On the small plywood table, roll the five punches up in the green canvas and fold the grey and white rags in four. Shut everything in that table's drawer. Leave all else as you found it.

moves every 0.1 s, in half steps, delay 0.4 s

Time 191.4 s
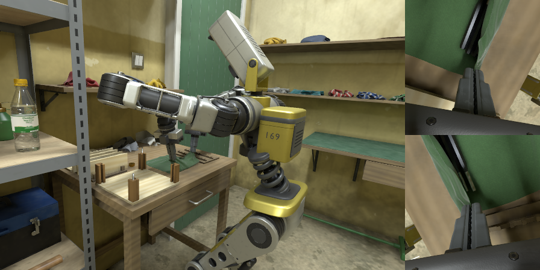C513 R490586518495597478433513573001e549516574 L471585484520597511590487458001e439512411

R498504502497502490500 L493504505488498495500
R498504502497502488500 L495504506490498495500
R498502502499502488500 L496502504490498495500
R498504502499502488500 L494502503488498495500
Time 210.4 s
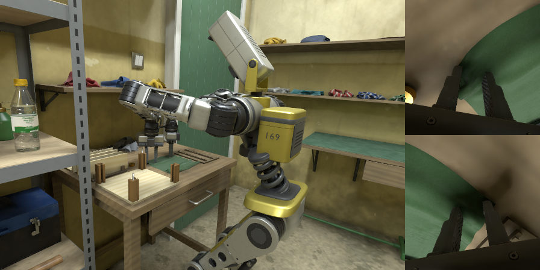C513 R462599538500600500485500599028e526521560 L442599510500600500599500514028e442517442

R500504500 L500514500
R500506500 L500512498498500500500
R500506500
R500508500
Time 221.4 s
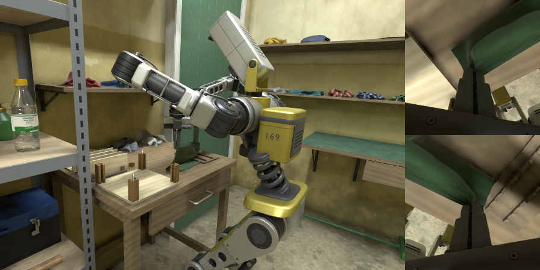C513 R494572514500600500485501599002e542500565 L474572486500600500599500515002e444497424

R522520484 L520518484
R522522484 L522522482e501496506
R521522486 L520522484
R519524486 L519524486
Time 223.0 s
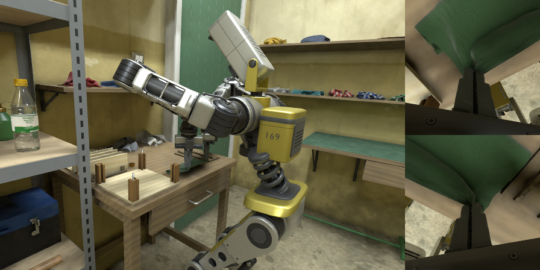C513 R507591504500600500485500599002e535506563 L487591477500600500599500515002e443503431

R502516500 L502514496
hold
hold
L500502500
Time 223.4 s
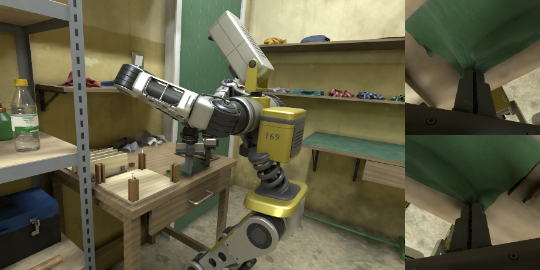C513 R508596503500600500485500599002e533509563 L488596476500600500599500515002e442506433

hold
hold
hold
hold
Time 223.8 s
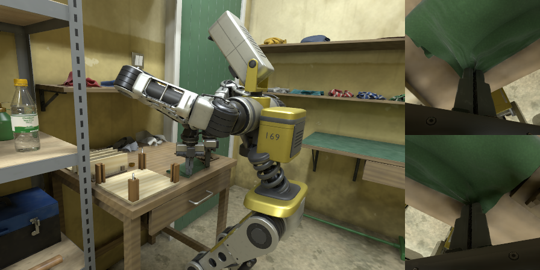C513 R509597503500600500485501599002e533509563 L489597476500600500599500515002e442506434

hold
R500502500500498500522 L500502498498498500522
hold
L500502500500500500500
L500500502
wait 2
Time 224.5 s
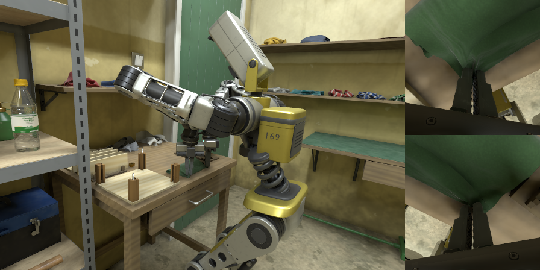C513 R509597503500600500484501599024e533510563 L489597475500600499599500516024e442506434

hold
R500472500 L498472500e505476488
R500448502 L498450500
R500460500 L500460500
R500488500
hold
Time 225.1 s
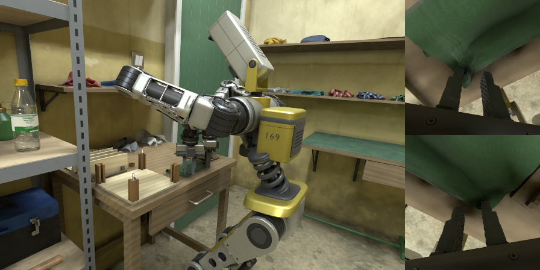C513 R509597503501600500484501599024e534508563 L489597476500600499599500515024e442505433

R500500500
R500500500500500500540 L500500500500502500540
R498500504500498500540 L496500502500504500540
R493498507500494500536 L492498503502506500535
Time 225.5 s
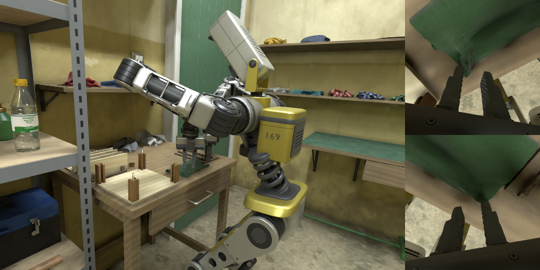C513 R509590503500600500484501599024e536505563 L488590476500600500599500515024e443501431

R491498511498488502500 L488498503502512498500
R487498513498484504500 L484498505504516498500
R484498517498480504500 L479496506504520498500
R482496518498476504500 L475496508504524498500
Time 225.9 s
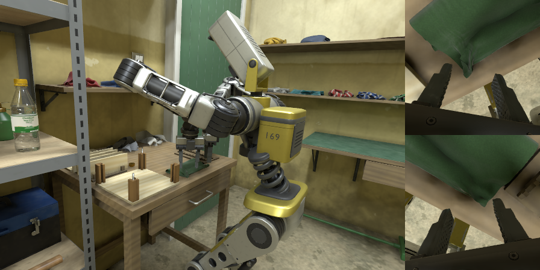C513 R508590504500600500483500599074e536505564 L488590476500600500599500513064e443502430

R482494520496476504500 L473496508506526499500
R480494522495476506500 L473496508506526499500
R480496522497474506500 L475496508506526499500
R482496520497474506500 L475496508504526498500
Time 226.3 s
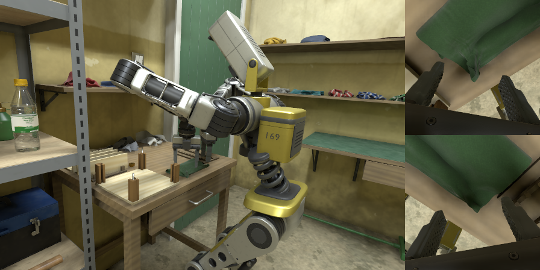C513 R505589507498600498470502595074e539507566 L484589477502600502600498500073e442503425

R480498518498476504500 L475498508504526498500
R480502516498476504500 L479500510506526499500
R480504516497474506500e509504507 L481502512506526499500e499504488
R483502514497474506500 L481504512506524499500
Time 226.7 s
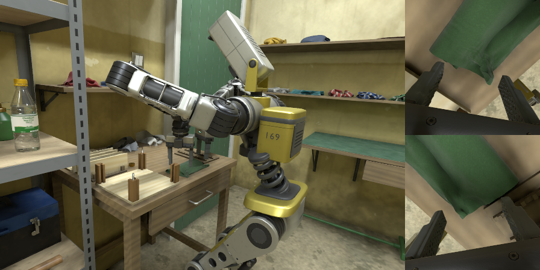C513 R501588511495600495453503588074e544508569 L478589479504600506598498480073e440505419

R485502515498478504500 L483502510504522500500
R487502511498482504500 L485502507504518500500
R489502507500486504500 L489502505504514500500
R491500505500490502500 L493502505502510500500
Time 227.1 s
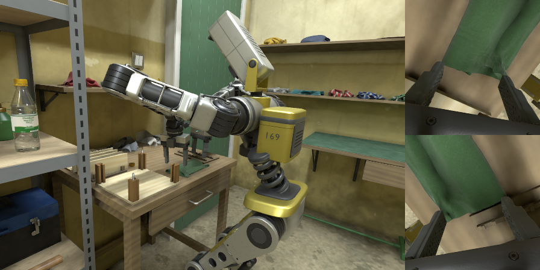C513 R497589515493599491437502577074e546510571 L474589481506599509592498462073e440506416

hold
hold
L500500500
hold
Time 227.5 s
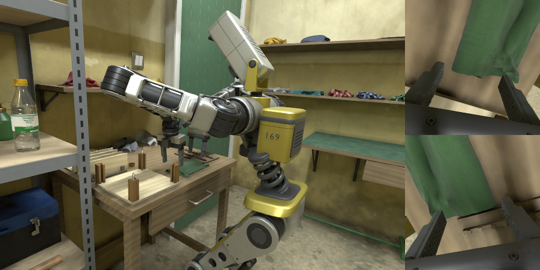C513 R494589517492599489427501569074e547511572 L471589482508599511587499450073e440508415

R500502500
R500508500 L500506500
R500514500 L500512500
R500520500 L500522500
R502526500500498502500 L500526500
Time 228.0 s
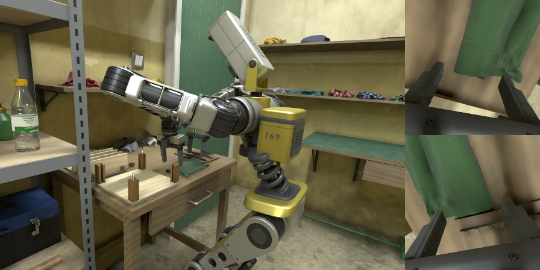C513 R494589517492599489427502568074e547511572 L470589483508599511586499449073e440508415

R500530500 L500528500
R500530498 L500528500
R500524498 L500524500502500498500
R500516500 L500516500
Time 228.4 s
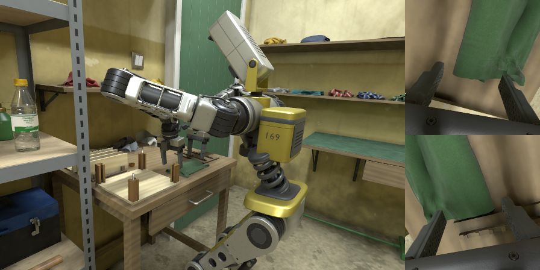C513 R494593517492599489426501568074e546514572 L470593483508599511586499449073e439510416

R500508500 L500508500500500500500
hold
hold
hold
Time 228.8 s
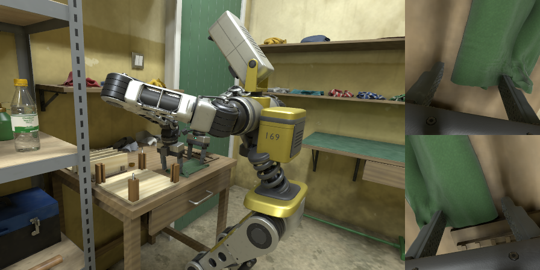C513 R494598517491599489426501567074e545517572 L471598483509599512586499449073e438513417

R500500500500500500460 L500500500500500500460
R500500500500500500460 L500500500500500500460
R500500500500500500460 L500500500500500500460
R500500500500500500490 L500500500500500500490
R500500500500500500490 L500500500500500500490
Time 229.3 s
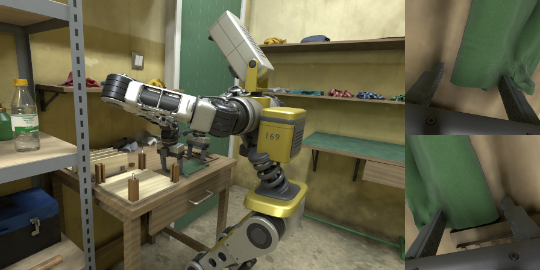C513 R494599517491599489426501567066e544517572 L471599483508599511586499449053e438513418

R500500500500500500490 L500500500500500500490
R500500500500500500490 L500500500500500500493
R500500500500500500492 L500500500500500500493
R500500502500500500494
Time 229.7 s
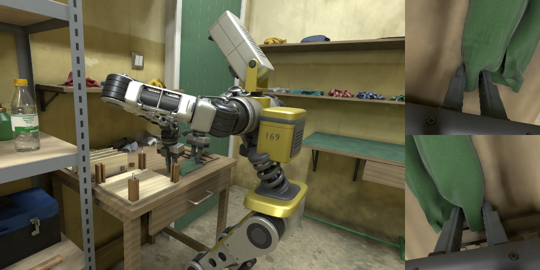C513 R494599517491599489426501567025e544517572 L471599483508599511586499449023e438513418

hold
hold
hold
hold
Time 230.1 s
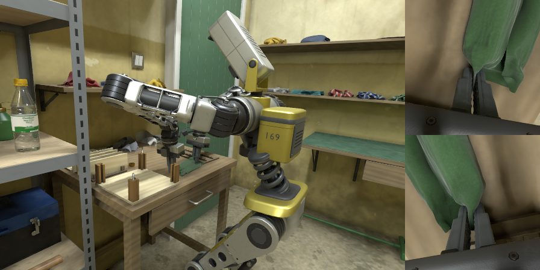C513 R494599517491599489426501567006e545517572 L471599483508599512586499449005e438513418

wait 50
R500498500 L500498500
R500496500500500498500 L500496500498500498500
R502494500498500496500 L498492500
R500490500496500496490 L498490500498500496500
R500486500496498496500 L500486500497502494500
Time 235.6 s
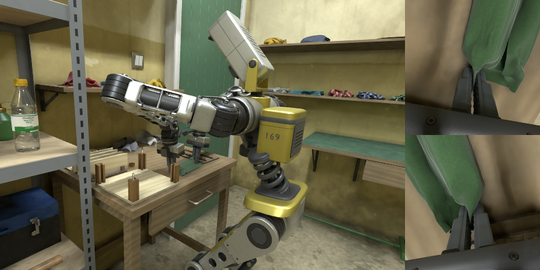C513 R494599517491599489426501567006e545517572 L471598483508599511586499449005e438513417

R502484498496498496500 L500484500495502493500
R502484498495498493500 L498484500494502495500
R500484500495500493500 L500484500496502496500
R500484500497500494500 L500484500497500494500e502490500
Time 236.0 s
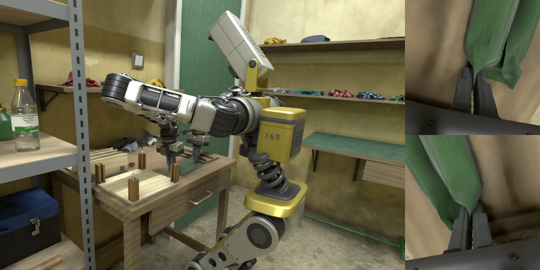C513 R494597517494599487426505567004e545516572 L471596483512599510586495449005e438513417

R500484500497498494500 L498482500495500493500
R500484500495498493500 L498484500495500493500
R502484500495498493500 L500484500497502494500
R502486500496500496500 L500486500497502494500
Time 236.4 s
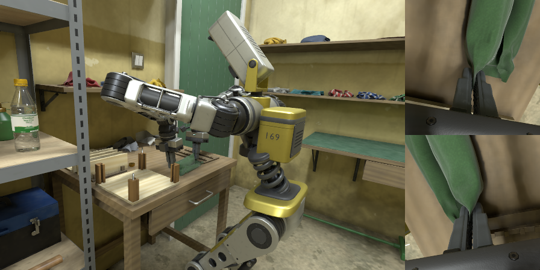C513 R495593517500599483426511566004e545515572 L470592483517598506585489449005e439511417

R500488500496500496500 L498488500496500496500
R500490500 L498490500496500498500
R502494500 L500492500
L500496500
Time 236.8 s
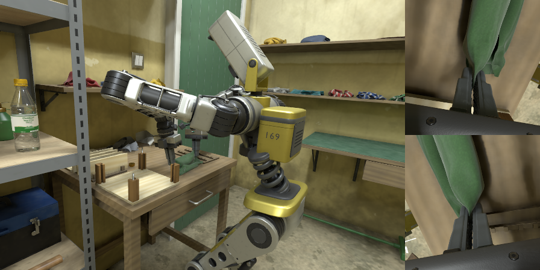C513 R495590517503598480426516565004e546515572 L470590483521598503584484448005e439511417

R500498500500500498500
hold
hold
hold
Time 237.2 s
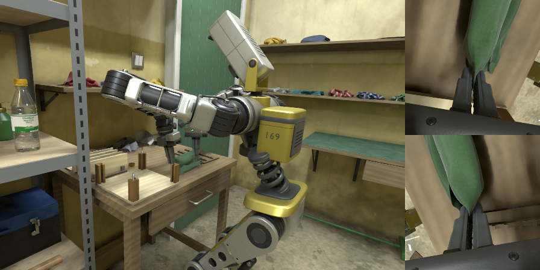C513 R495589517505598479426517565004e546515572 L470588483522598501584482448005e439510417

hold
hold
hold
hold
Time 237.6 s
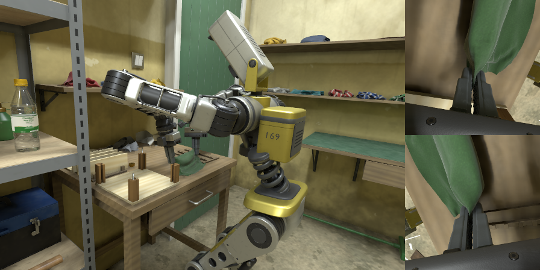C513 R495588517506598479426518565004e545515572 L470588483522598501584482448005e439510417

hold
R502494502498500500500 L500494500498500498500
R502490502496498498500 L502488502498500496500
R504482502497498494500 L504482504497502494500
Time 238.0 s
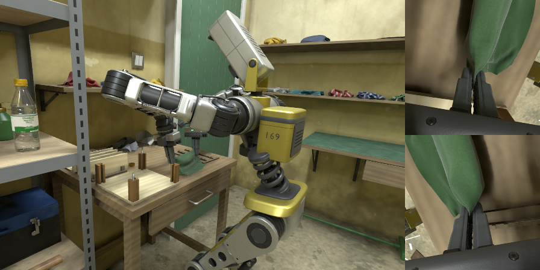C513 R495588517506598479426518565004e545515572 L470588483522598501584482448005e439510417

R504476502495498491500 L504476502495502493500
R504470504493498491500 L504470502493502491500
R505468507491498489500e506488501 L506466505493502489500
R509468509491500489500 L509468509491502487500
R511470511493498489500 L511470511491502489500
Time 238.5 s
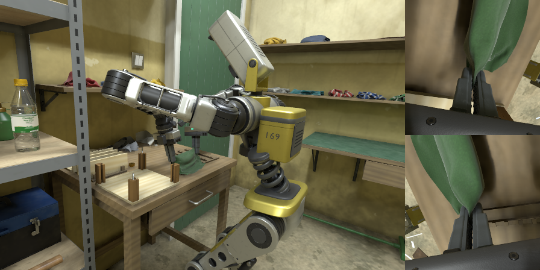C513 R495586517509597477426522563004e546514572 L470586483525597499583478448005e439510418

R515476515493498489500 L515476515493502491500
R516482518493498491500 L516482520495500491500
R522488522495498491500 L520488522495500491500
R526492526495500493500 L524492526495502493500
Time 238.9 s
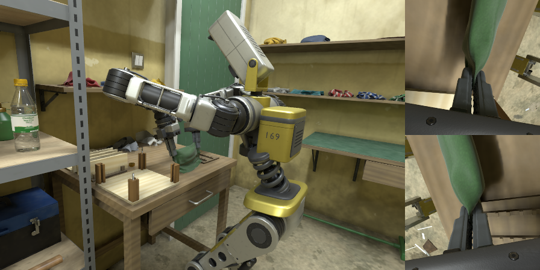C513 R497579519516594471427531561004e548512573 L472579485533594493580468448005e439509421

R527496531497500494500 L528494529495502493500
R527498531497498494500 L527496531495500493500
R528498529495498493500 L527498531497500494500e510500541
R527496531495498491500 L527498531497502494500e512500543
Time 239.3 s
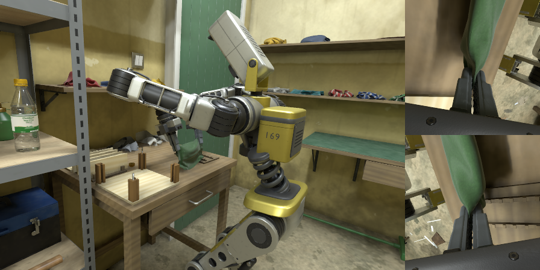C513 R501576523523592467429538559004e552513575 L476576489538592488577461449005e440509428

R529496531495498491500 L527496531495502493500
R527498531497500494500 L526496528495500493500
R527498531497500494500 L528496529497500494500
R527496531495498493500 L527496531497502494500
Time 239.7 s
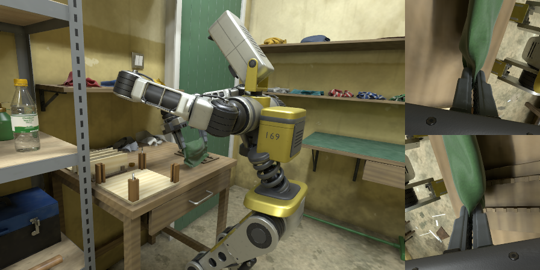C513 R506575530527589464430544557004e558515577 L482575496542589485575456450005e442509437

R527496531495498493500 L525496530495502493500
R527496531495498493500e526500504 L527496531495500493500
R528496529497498494500e522496502 L528496529497500494500
R528496529497498494500 L526496528497500494500
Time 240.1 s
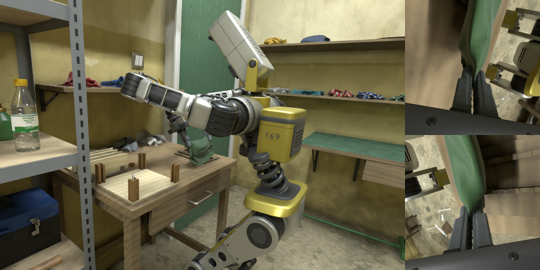C513 R512575536532587462432549555004e564516578 L488574502546587481572451451005e445511446

R524498526497500494500 L522498526497500494500
R520498522497500494500 L520498522496502496500
R515498515 L515498515498502496500
R509498511498498498500 L509498511
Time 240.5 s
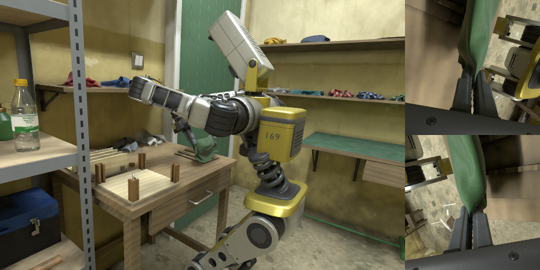C513 R518574543536584459434554552004e569516579 L493574509550584478569446453005e448514454

R505498507 L504498504
L502498502
hold
L500498500498500500500
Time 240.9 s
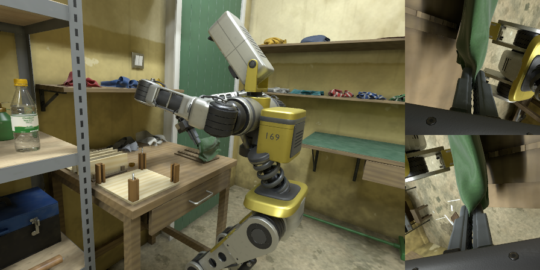C513 R522574547539582457435557551004e572517579 L497574513553581476567442453005e450515458

hold
hold
hold
hold
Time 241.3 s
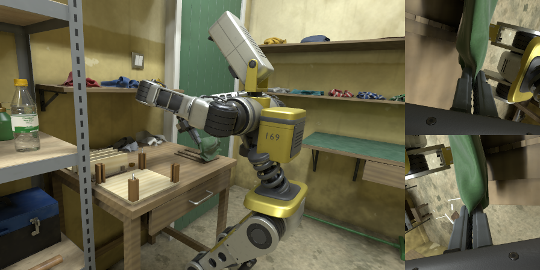C513 R523574548539581457435557550004e572517579 L498573514553581476567442453005e451515459

hold
hold
hold
hold
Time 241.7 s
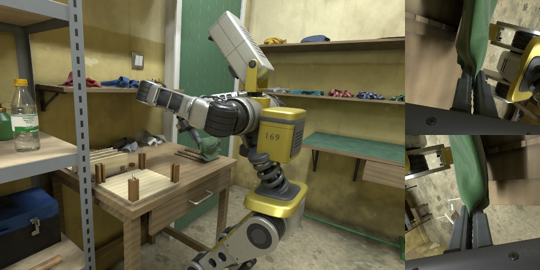C513 R523574548539582457435557550004e572517579 L498573514553581475567442454005e451515459

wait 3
R500504500 L498504500
R500508502 L498508500
R500512502 L498512500
R500516500 L500514500
R498520500 L500520502
R500524502 L500524502
R502524500 L500524498e500502500
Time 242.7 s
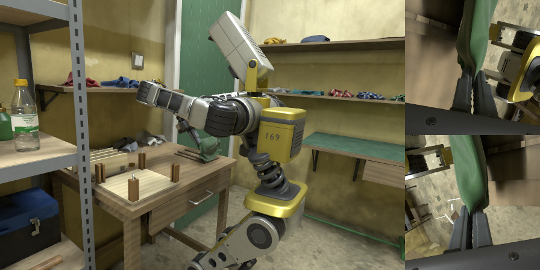C513 R523575548539581457435557550004e572518580 L497575514553581475567442454005e451516459

R504522496 L502522496502500500500e500502502
R507520495502502502500 L509520493502500502500
R511518493502502504500 L511520491502498502500
R515516489502500504500 L513516489504498504500
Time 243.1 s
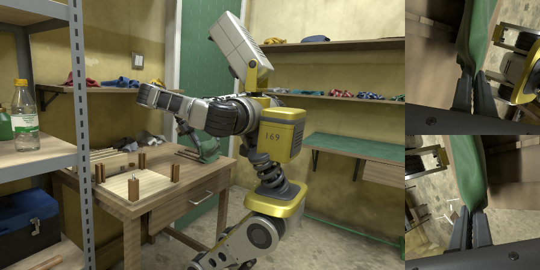C513 R522580548539581457435558550004e571520580 L497579514553581475567442454005e451518460

R515516487502500504500 L515514487
R517516488502502502500 L515514487502500502500
R517516488504502502500 L517514488504500502500
R517514488504500504500 L515514487504500504500
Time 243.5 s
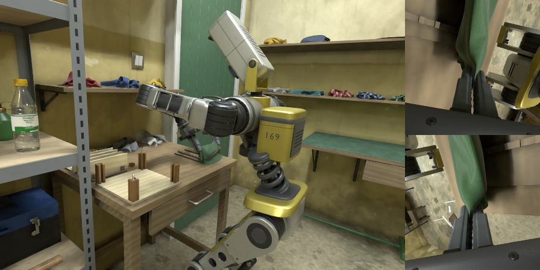C513 R524584547537583458435556551004e573521580 L499584512552582477568444453005e450519459

R517514488 L515516487
R517516490502500502500 L515516487502498504500
R515516489502500504500 L515516487504498504500
R515516487504502504500 L515516489504500504500
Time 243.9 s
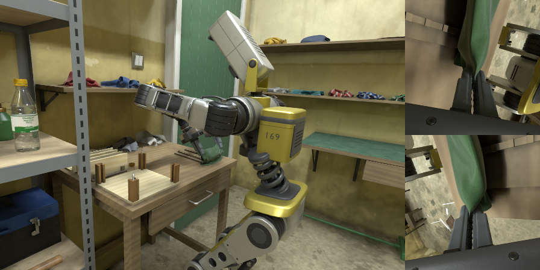C513 R528588544535584459434553553004e577523580 L503587510550584479569446452005e450519458

R515518487506502505500 L515518489504500504500
R515518489505500507500 L515518489505500507500
R515518491503500506500 L515516487505498507500
R513516491504502504500 L513516489504498504500
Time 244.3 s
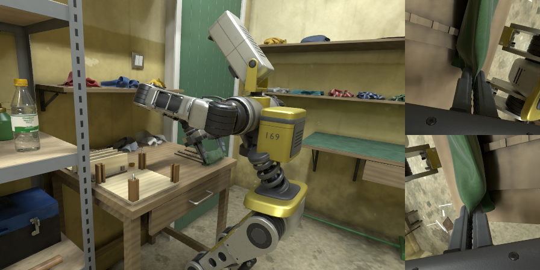C513 R531591541532586461432550554004e581524580 L506591507547586481572450452005e449519457

R511512491502502504500 L511514493502500504500
R509508495502500504500e510494499 L509510495502500504500
R506508497e506492501 L506506497
Re502496500 L502504496
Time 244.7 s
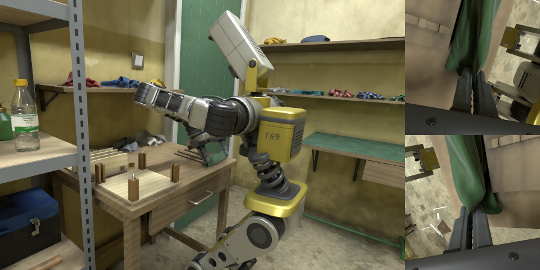C513 R535595539528589464431545556004e585525580 L510595505544589484574455450005e450518458

hold
hold
hold
hold
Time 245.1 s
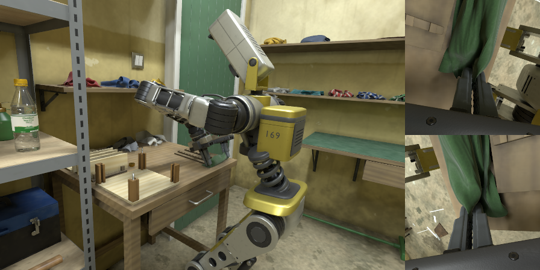C513 R536597538526590465430543557004e586525580 L511597504542590485575457450005e450517458

R500500500502500500514 L500502502500500500513
hold
R500500500500500500500 L500500500
hold
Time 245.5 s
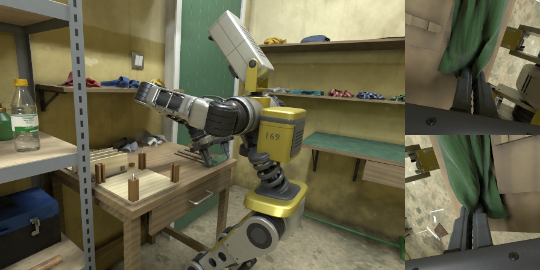C513 R536597538526590465430543557004e586525580 L511597504542590485575457450005e450517458

hold
hold
hold
R498492502 L498492502502500502500
